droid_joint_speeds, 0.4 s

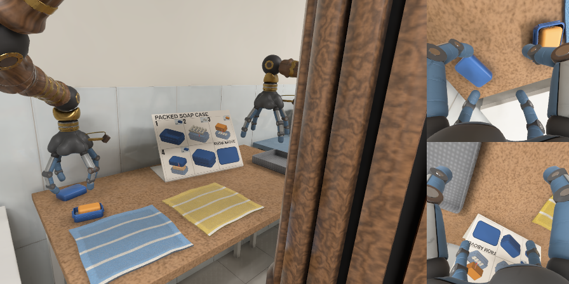R joints 57 44 -88 99 45 -98 -51, 632 -243 1031, 0 0 -100, 0 100 0, 195, tips 0 -110 179, 109 0 179, 0 109 179, -109 0 179. L joints 71 53 -99 74 56 -73 54, 624 510 901, -1 -1 -100, -74 -68 1, 121, tips 0 70 179, 70 0 179, 0 -70 178, -70 0 179. Torso joints 630. Base. Camera -315 385 1292, 89 -36 -27, -36 -93 4

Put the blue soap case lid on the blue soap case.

[0.00, 0.00, 0.00, 0.01, 0.00, -0.01, 0.00, 0.00, 0.000, 0.000, 0.000, 0.000, 0.000, 0.000, 0.000, 0.000, 0.000, 0.000, 0.000, 0.000, -0.36, 0.08, 0.18, -0.51, 0.18, 0.12, -0.38, 0.38, 0.000, 0.000, 0.000, 0.000, 0.000, 0.000, 0.000, 0.000, 0.000, 0.000, 0.000, 0.000, -0.002, 0.000, 0.000, 0.000]
